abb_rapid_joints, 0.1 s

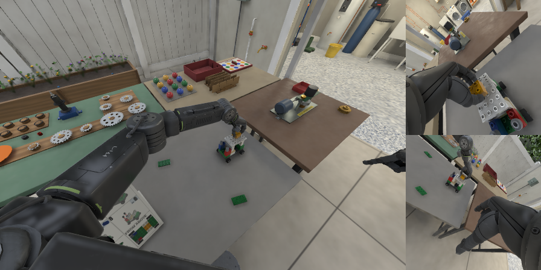R joints 49 113 -52 118 122 -51 -34, 372 -420 1091, 0 0 -100, 82 57 0, 60, tips 13 -10 103, 13 87 105, 5 36 62, -8 34 55, -18 33 50. L joints 75 5 -89 55 75 -44 5, 631 -72 910, -1 0 -100, -69 73 1, 26, tips 14 -19 104, 20 -57 105, 6 -57 105, -9 -36 47, -18 -35 43. Torso joints 763. Base. Head 10 48. Camera 131 11 1431, 66 12 -75, 17 -98 0
T_ROB_R: MoveAbsJ [49.5,112.8,-52.2,117.9,122.3,-50.5,-33.9], vmax, fine, tool0;
T_ROB_R: g_MoveTo 59.5;
T_ROB_R: Set_thumb [13.0,-10.5,103.3];
T_ROB_R: Set_index [13.0,86.8,104.6];
T_ROB_R: Set_middle [5.4,36.5,62.5];
T_ROB_R: Set_ring [-8.0,34.0,55.4];
T_ROB_R: Set_little [-17.9,32.7,49.9];
T_ROB_L: MoveAbsJ [74.6,5.3,-89.0,54.6,74.6,-44.1,5.2], vmax, fine, tool0;
T_ROB_L: g_MoveTo 26.1;
T_ROB_L: Set_thumb [14.0,-18.6,104.4];
T_ROB_L: Set_index [20.2,-57.3,105.3];
T_ROB_L: Set_middle [5.5,-57.3,104.9];
T_ROB_L: Set_ring [-8.6,-36.0,47.2];
T_ROB_L: Set_little [-18.4,-35.4,42.5];
Set_torso [762.7];
Set_base [0.0,0.0,0.0];
Set_head [10.0,48.1];

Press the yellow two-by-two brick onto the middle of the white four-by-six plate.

T_ROB_R: g_MoveTo 60.2;
T_ROB_R: Set_thumb [12.6,-9.7,103.7];
T_ROB_R: Set_index [12.1,88.8,103.9];
T_ROB_R: Set_middle [5.4,36.5,62.6];
T_ROB_R: Set_ring [-8.1,33.9,55.0];
T_ROB_R: Set_little [-17.7,32.7,49.9];
T_ROB_L: MoveAbsJ [74.5,5.7,-89.2,55.5,74.2,-44.1,5.9], vmax, fine, tool0;
T_ROB_L: g_MoveTo 11.1;
T_ROB_L: Set_thumb [15.1,-42.6,96.5];
T_ROB_L: Set_index [18.8,-44.7,102.2];
T_ROB_L: Set_middle [4.7,-47.2,100.9];
T_ROB_L: Set_ring [-8.9,-35.4,47.1];
T_ROB_L: Set_little [-18.1,-35.4,42.4];
